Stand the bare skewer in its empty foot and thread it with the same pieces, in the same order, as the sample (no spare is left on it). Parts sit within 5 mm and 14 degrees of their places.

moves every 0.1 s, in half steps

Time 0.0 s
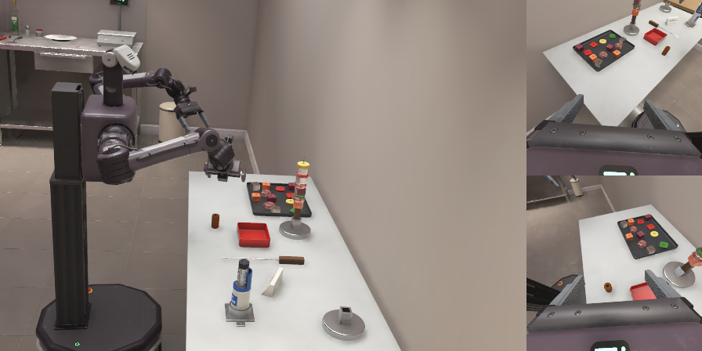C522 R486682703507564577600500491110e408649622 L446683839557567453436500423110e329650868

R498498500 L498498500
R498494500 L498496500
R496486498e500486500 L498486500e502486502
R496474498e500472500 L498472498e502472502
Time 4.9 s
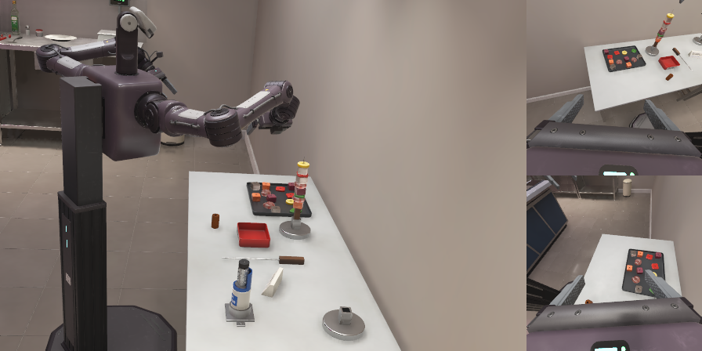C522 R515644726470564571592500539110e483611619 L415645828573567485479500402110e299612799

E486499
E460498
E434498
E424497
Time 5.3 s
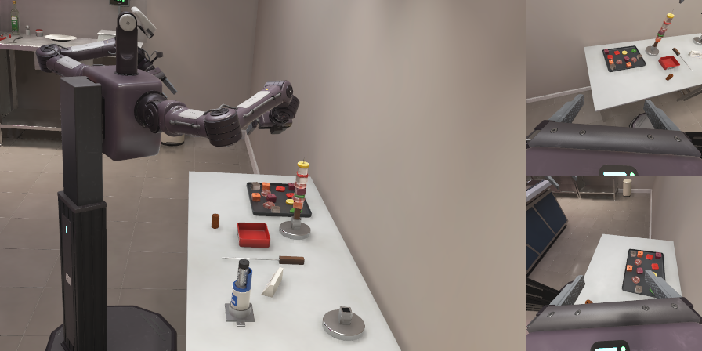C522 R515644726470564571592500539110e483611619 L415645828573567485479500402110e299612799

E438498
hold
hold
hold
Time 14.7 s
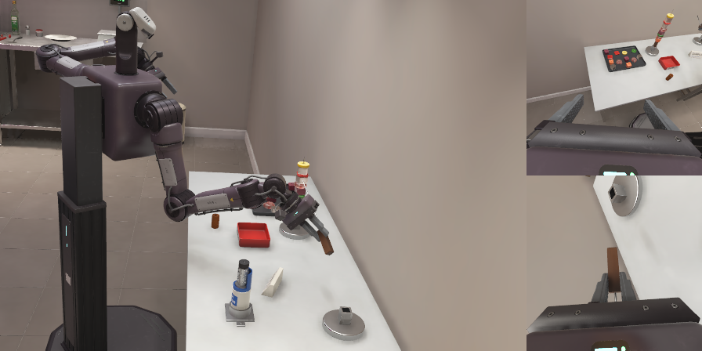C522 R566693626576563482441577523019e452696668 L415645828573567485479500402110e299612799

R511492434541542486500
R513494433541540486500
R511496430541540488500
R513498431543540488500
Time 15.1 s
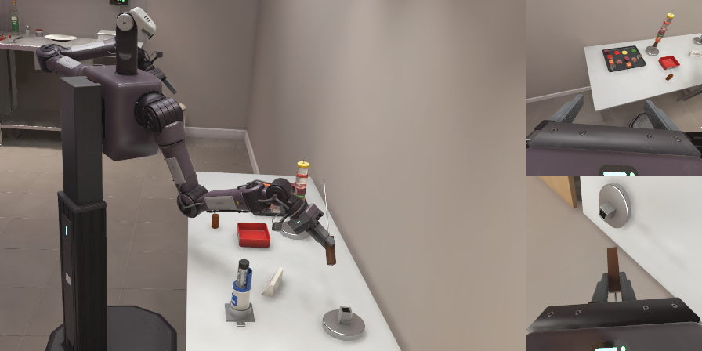C522 R570692610575562478465566567019e462692671 L415645828573567485479500402110e299612799

R516500429543538488500
R516504429545536488500
R518508427545536490500
R520514425547536490500
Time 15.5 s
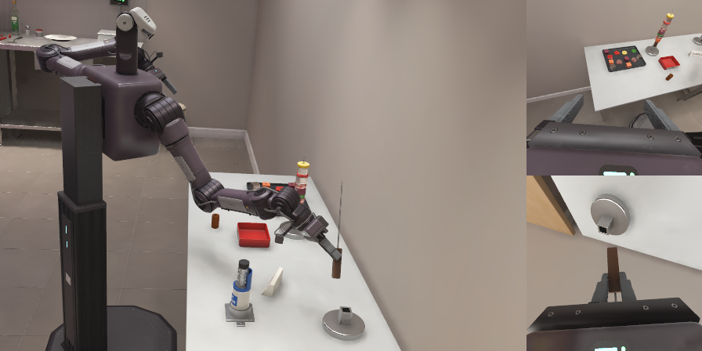C522 R574693594574564478492540591019e475685669 L415645828573567485479500402110e299612799

R522518423546534492500
R522526425544530494500
R519530431540524496500
R514530455528516497500
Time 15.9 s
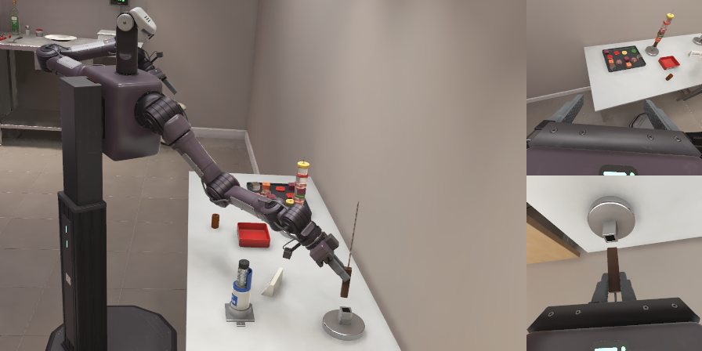C522 R579699578573567484515507599019e486674658 L415645828573567485479500402110e299612799

R507524476514508499500
R500512492506504498500
hold
hold
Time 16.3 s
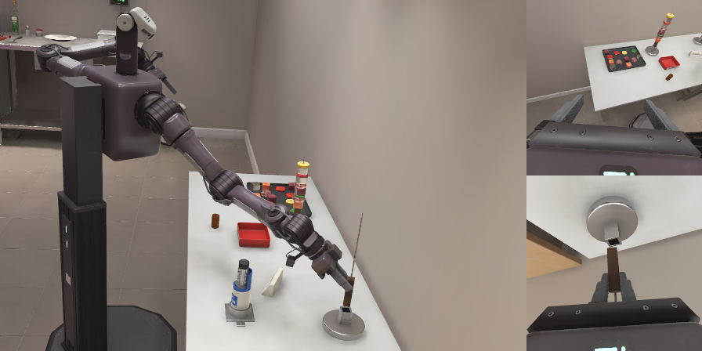C522 R581703575573567486520499598019e488671655 L415645828573567485479500402110e299612799

R496498500
hold
hold
R496496500
R494496500
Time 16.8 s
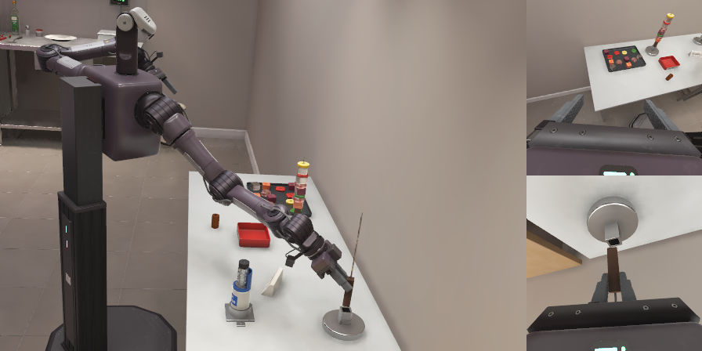C522 R581703575573567486520499598019e488672655 L415645828573567485479500402110e299612799

hold
hold
hold
R498498500500496500500
R500498500500492500500
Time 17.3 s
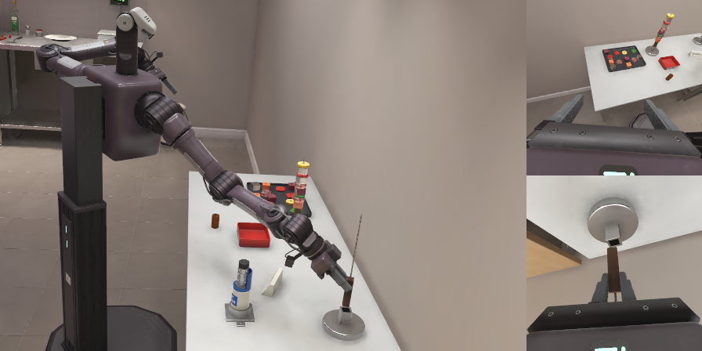C522 R580703575573567487518500598019e488671655 L415645828573567485479500402110e299612799

R500500502500488500500
R500500502500484500500
R502504504500482500500
R502506502500482500500
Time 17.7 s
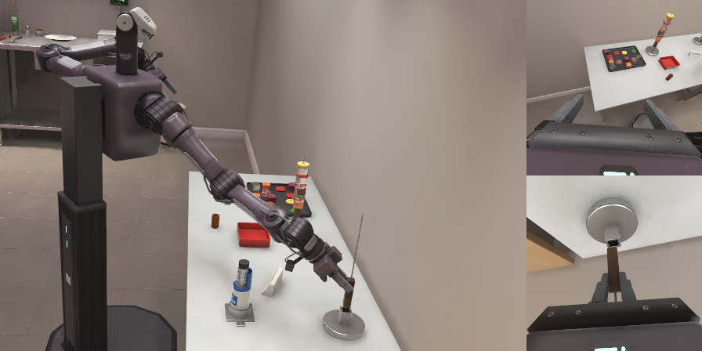C522 R581704575574567495507500600019e488669651 L415645828573567485479500402110e299612799

R500508502500482500500
R498508502500486498500
R498508502500490498500
R498508502500494500500
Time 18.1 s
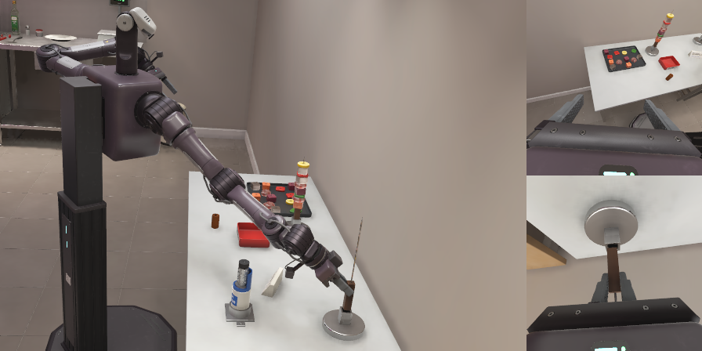C522 R581706575574567503496500600019e488666647 L415645828573567485479500402110e299612799

R498506500
R498508502
R498512500
R498518500
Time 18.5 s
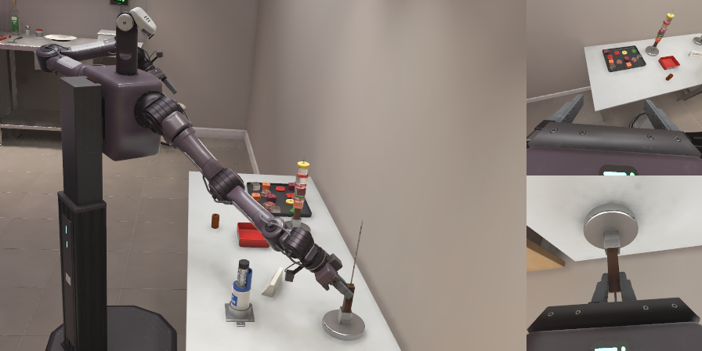C522 R582709576574567504495499600019e488666646 L415645828573567485479500402110e299612799

R496528498498500500500
R496532498
R498532498
R498526498
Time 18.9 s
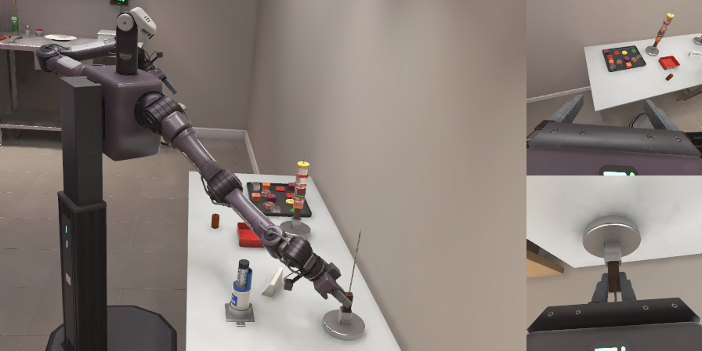C522 R582717576574567504495500600019e487667644 L415645828573567485479500402110e299612799

R496516498
R498508498
hold
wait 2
R500500498500500500500
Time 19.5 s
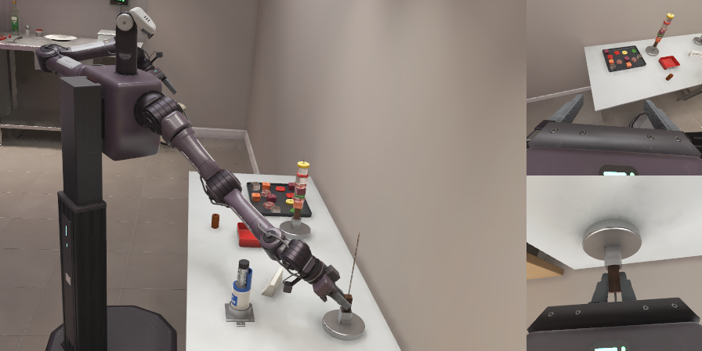C522 R581718576574567504495500600019e486667643 L415646829573567485480500402110e299612799

hold
hold
hold
R498500498
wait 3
R498500498500500500529
hold
hold
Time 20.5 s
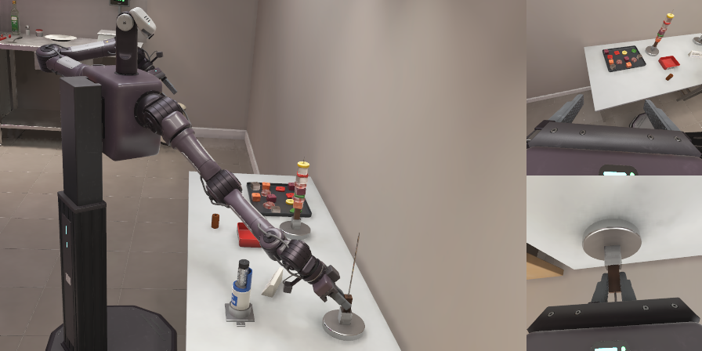C522 R581718576574567504495500600025e486667643 L415645828573567485479500402110e299612799

hold
hold
R498496502
R496494502
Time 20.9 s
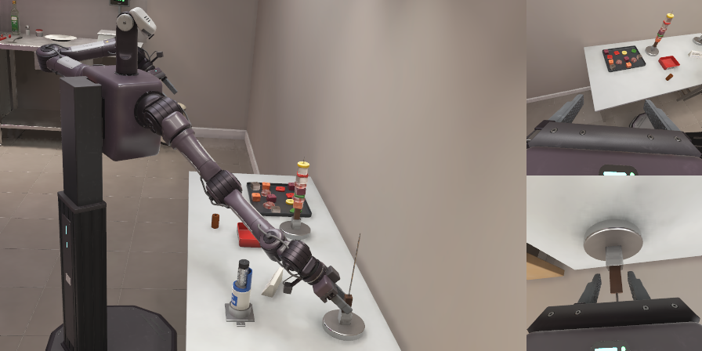C522 R581718575574567504495500600048e486667643 L415645828573567485479500402110e299612799

R486486501
R472472499
R456450498
R444430501498500502500
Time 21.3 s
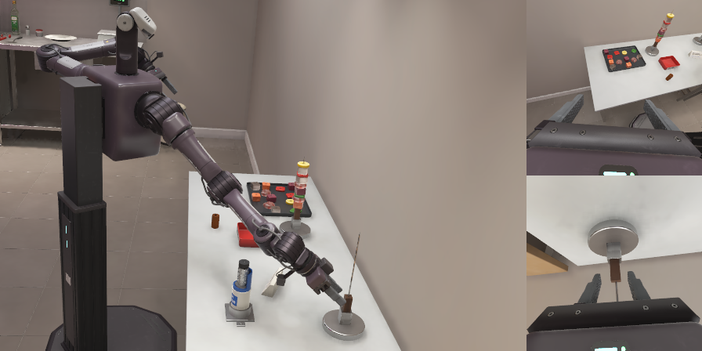C522 R574710575574567504495500600048e486669648 L415645828573567485479500402110e299612799

R439420511488496503500
R441420525478488503500
R452434546464478506500
R465450564454472508500
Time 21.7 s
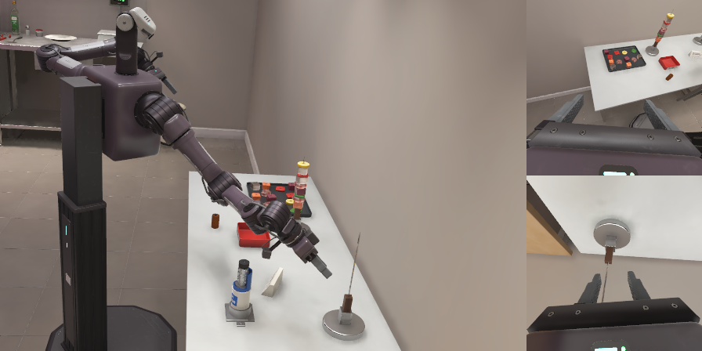C522 R563695582571570497484521596048e486674660 L415645828573567485480500402110e299612799

R472464577451468510500
R474472583451464510500
R474478587453462510500
R473482591453462512500
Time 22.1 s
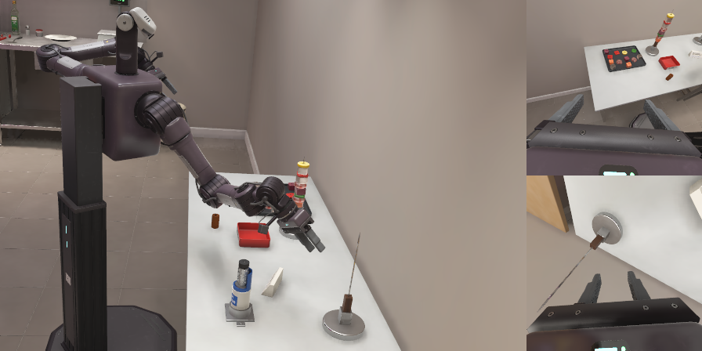C522 R558689601568573489458551576048e479683673 L415645828573567485479500402110e299612799

R475486597455460512500
R473490603457458512500
R473494605457458512500
R473496607459458512500
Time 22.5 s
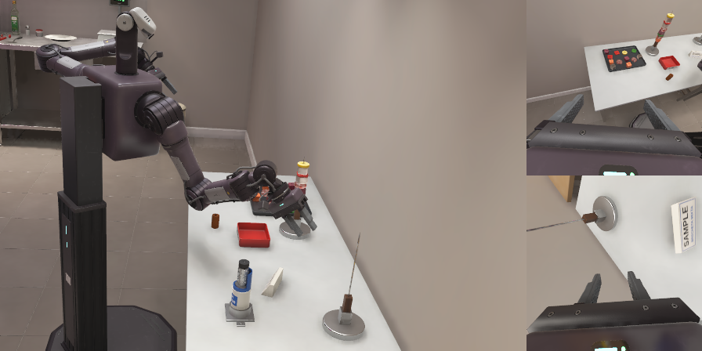C522 R552687623565574484435565539048e466690681 L415645828573567485480500402110e299612799

R471500609463458512500
R471502609465458512500
R471504609467458512500
R471506609467460510500
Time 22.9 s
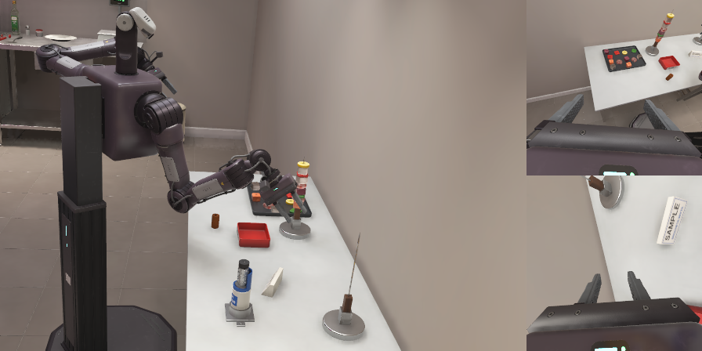C522 R545687647563576484423564500048e451695683 L415645829573567485479500402110e299612799

R471508609469460511500
R471510609471460511500
R473510609474460509500
R471512609474460509500
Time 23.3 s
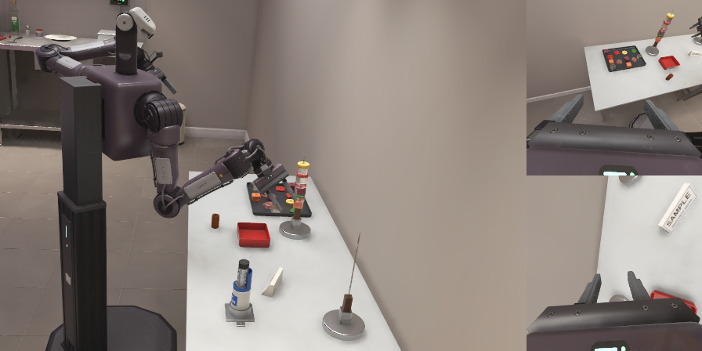C522 R539688671563576485425555464048e441698676 L415645829573567485479500402110e299612799

R471514609476462509500
R471516607476462507500
R469516607478462505500
R469518607478462505500
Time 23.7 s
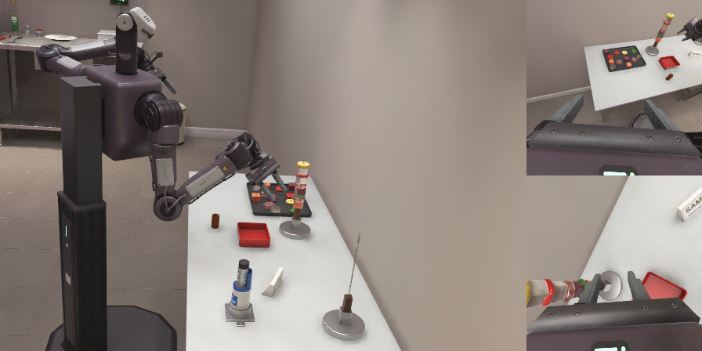C522 R533691695564576489437543435048e440698670 L415646829573567485479500402110e299612799

R469520609478462505500
R471520609480464505500
R471520607482466503500e538494500
R469520605482466501500e542492500
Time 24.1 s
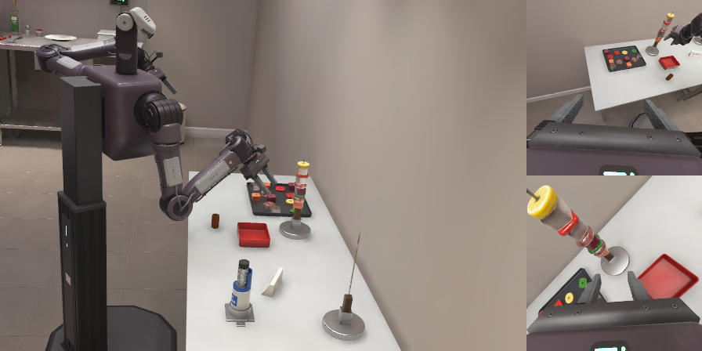C522 R527695716564576493453531417048e446697669 L415646829573567485480500402110e299612799

R469522603482466501500
R469522605482466501500e551488517
R469524605484466499500e557484517
R471526603484466497500
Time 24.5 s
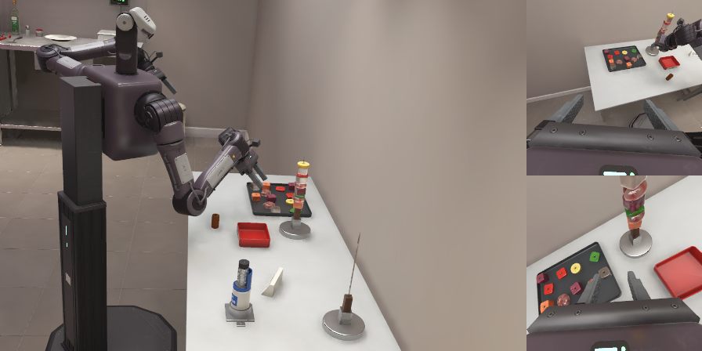C522 R520700740566575498476518405048e457694672 L415646829573567485480500402110e299612799

R471530603484468497500
R471532603486470495500
R473534603488470495500
R475536599488470495500
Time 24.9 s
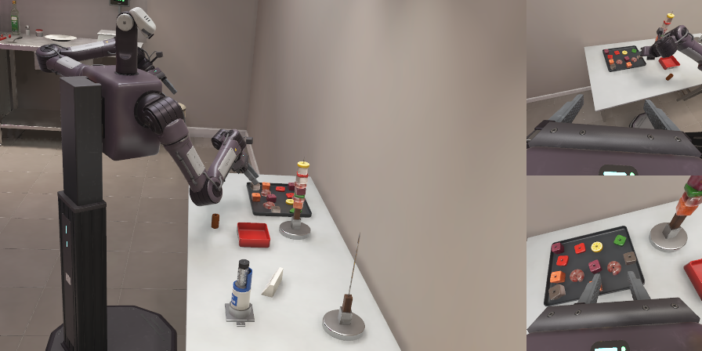C522 R513708766568573506503505400048e470688682 L415646829573567485480500402110e299612799

R480540585490474496500
R487542565494480496500
R496534540498488498500
R503522514500494500500
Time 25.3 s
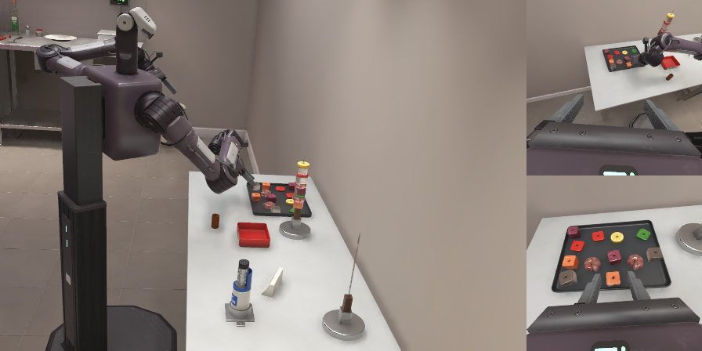C522 R511716778570571511515500401048e481678691 L415646829573567485480500402110e298612799

R502510502
hold
R498498498500500500500
hold
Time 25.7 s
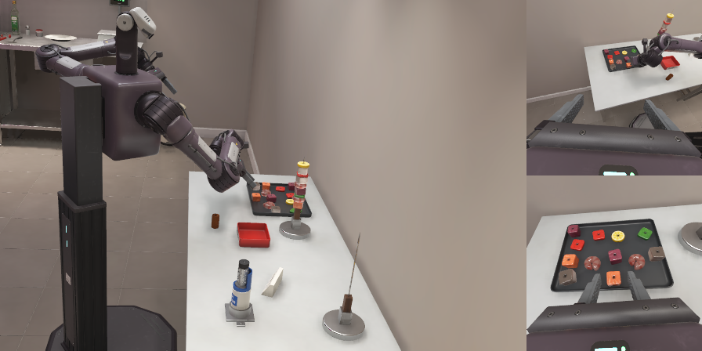C522 R511717779570571511516500401048e483677691 L415645829573567485479500402110e298612799

hold
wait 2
R502498496
hold
hold
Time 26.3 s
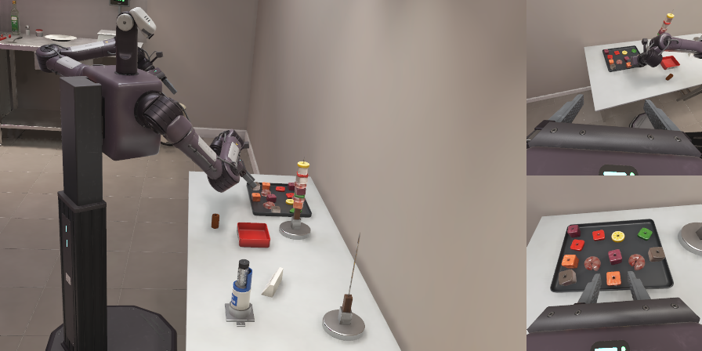C522 R512717778570571511516500401048e483676691 L415646829573567485479500402110e298612799

R500500498
R508510500
R516524501
R522538503
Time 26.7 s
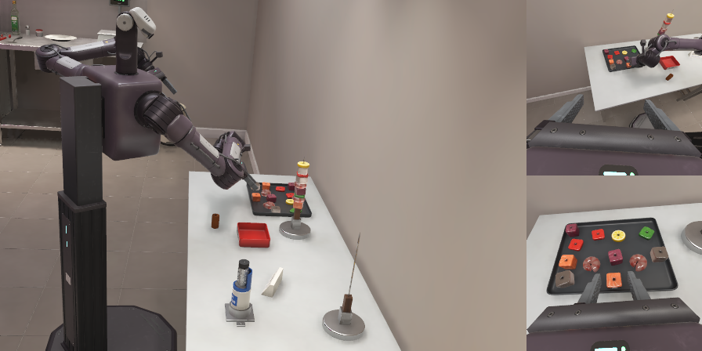C522 R513720779570571511516500401048e486674692 L415646829573567485479500402110e298612799

R522546503
R516544501
R506538498
R500528498
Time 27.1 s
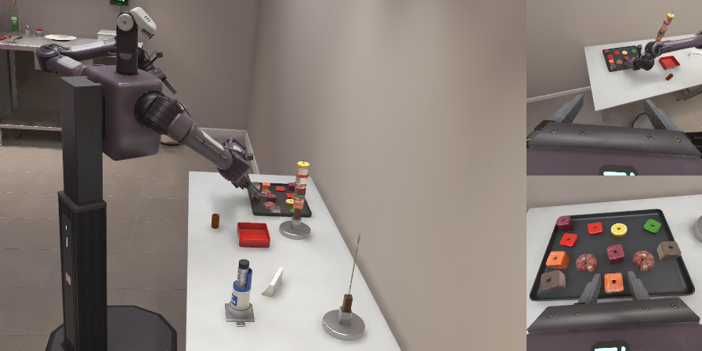C522 R517729780570571511515500401048e491667694 L415646829573567485479500402110e298612799

R498518498
R498508498500498500500
hold
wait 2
R500498498500500500497
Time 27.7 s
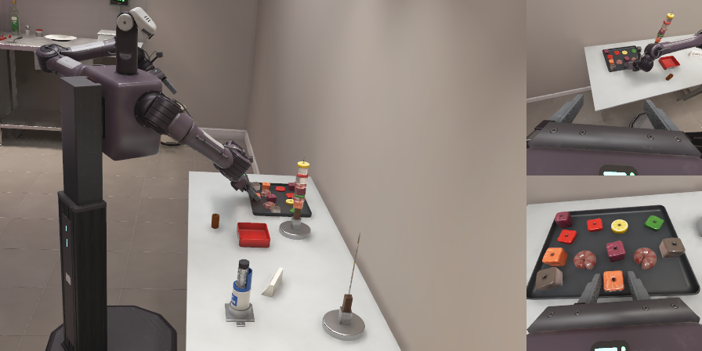C522 R517732780570571511516500401048e491666694 L415646829573567485479500402110e298612799

hold
hold
R498498496502500500496
hold
R500500498500500500497
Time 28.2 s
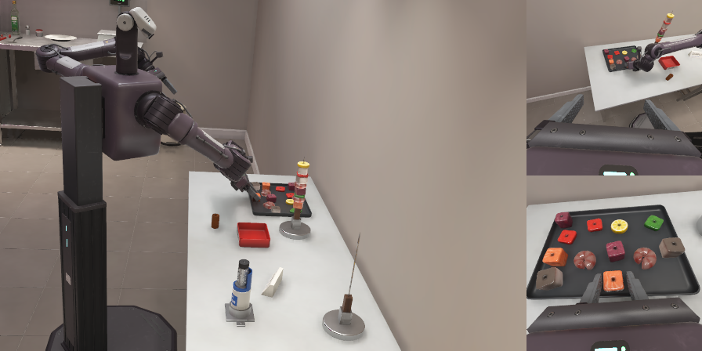C522 R517732780570571512516500401041e491666694 L415646829573567485479500402110e298612799

R500500498
R500498498500500500497
hold
R500498496500500500497
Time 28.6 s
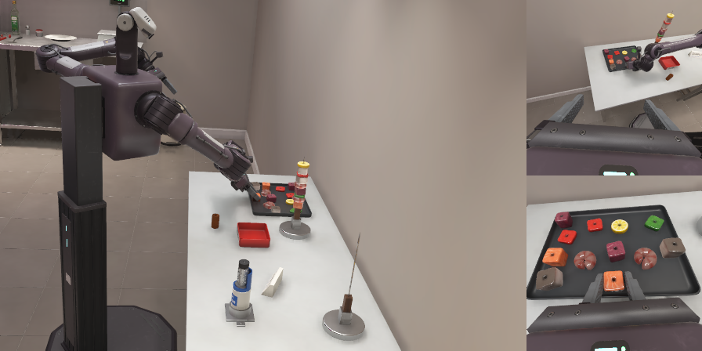C522 R517732780570571512516500401035e491666694 L415646829573567485479500402110e298612799

hold
R498498498500500500497
hold
R500498498500500500497
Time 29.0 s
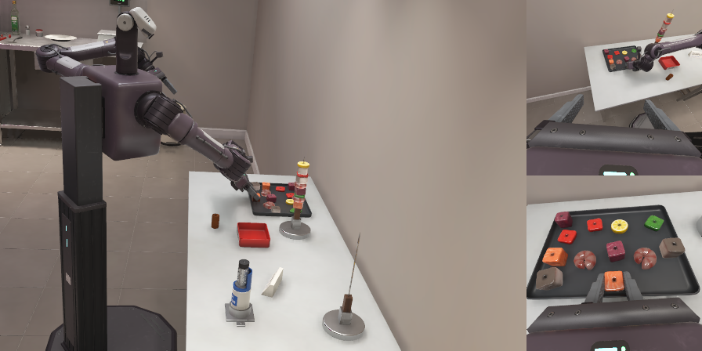C522 R517732780570571511516500401032e491666694 L415646829573567485479500402110e298612799

hold
hold
R500486496
R498468494
R499446484500502500500
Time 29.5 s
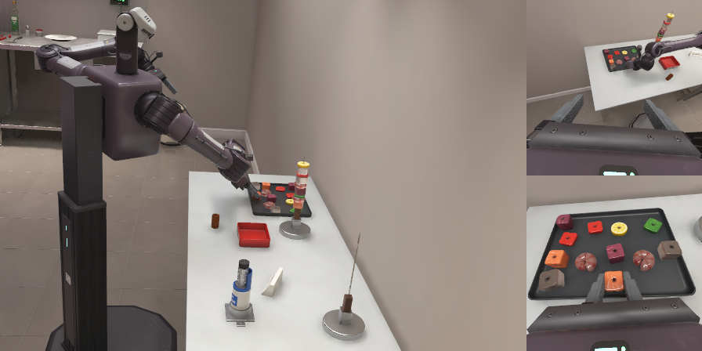C522 R517729780570571511516500401032e491667693 L415646829573567485479500402110e298612799

R501428472498504500500
R506420452496506498500
R511418432494508496500e436572459
R516426415492510496500e432568451
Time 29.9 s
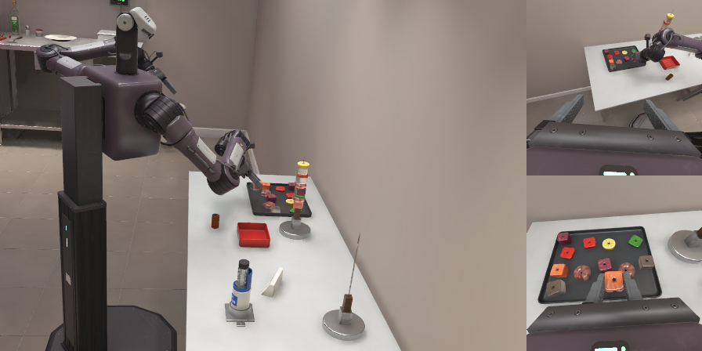C522 R518712770571570507513497401032e481680686 L415646829573567485479500402110e298612799

R519436403492512496500e436554455
R519444399492514496500e446538457
R517450399492514496500e462524450
R517454397494512496500e471516446
